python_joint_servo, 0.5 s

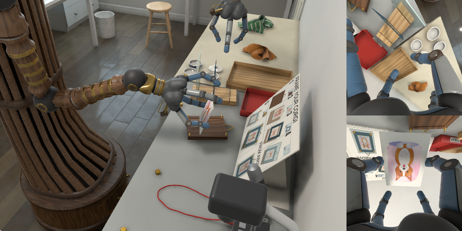R joints 68 -9 -68 122 6 -46 -60, 749 -163 190, 95 12 -29, 11 74 67, 136, tips 0 -82 179, 78 2 179, 0 73 179, -73 0 179. L joints 41 82 -82 85 81 -96 44, 778 250 254, 0 0 -100, -100 -1 0, 55, tips 0 37 179, 146 0 158, 0 -38 179, -146 0 157. Torso joints 360. Base. Camera 772 -1023 822, -14 76 -63, 98 20 2
right.servo_j([1.187, -0.156, -1.195, 2.132, 0.104, -0.811, -1.046])
right.gripper.move(0.136)
right.move_thumb(0.000, -0.082, 0.179)
right.move_index(0.078, 0.002, 0.179)
right.move_middle(0.000, 0.073, 0.179)
right.move_ring(-0.073, 0.000, 0.179)
left.servo_j([0.710, 1.426, -1.438, 1.476, 1.412, -1.684, 0.762])
left.gripper.move(0.055)
left.move_thumb(0.000, 0.037, 0.179)
left.move_index(0.146, 0.000, 0.158)
left.move_middle(0.000, -0.038, 0.179)
left.move_ring(-0.146, 0.000, 0.157)
torso.move(0.360)
base.move(0.000, 0.000, 0.000)

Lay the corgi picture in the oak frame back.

right.servo_j([1.168, 0.155, -1.358, 2.117, 0.033, -1.072, -0.664])
right.gripper.move(0.132)
right.move_thumb(0.000, -0.079, 0.179)
right.move_index(0.074, -0.001, 0.179)
right.move_ring(-0.074, 0.000, 0.179)
left.servo_j([0.711, 1.426, -1.437, 1.476, 1.413, -1.685, 0.761])
left.gripper.move(0.056)
left.move_thumb(0.000, 0.038, 0.179)
left.move_ring(-0.146, 0.000, 0.158)
